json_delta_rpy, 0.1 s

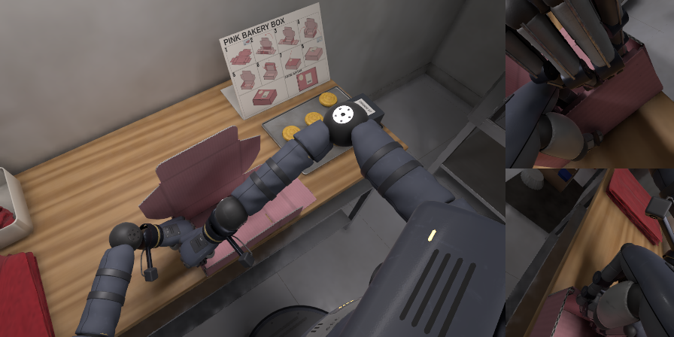R 412 140 889, 10 0 -100, 4 100 0, 0, tips 10 35 124, 21 40 121, 5 46 120, -12 51 121, -27 53 109. L 492 143 827, 0 -10 -100, 9 99 -9, 5, tips 15 -36 124, 21 -56 126, 5 -55 124, -13 -53 122, -27 -53 109. Base. Camera 132 154 1728, 45 -29 -84, -54 -84 0

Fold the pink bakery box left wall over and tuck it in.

{"right": {"position": {"x": -1.0, "y": 0.0, "z": 8.1}}, "left": {"position": {"x": -0.4, "y": 0.2, "z": 0.3}, "grip": 0.00, "thumb": {"thumb_x": 0.0, "thumb_y": 1.3, "thumb_z": 0.5}, "little": {"little_x": 0.8, "little_y": -1.0, "little_z": 0.0}}}
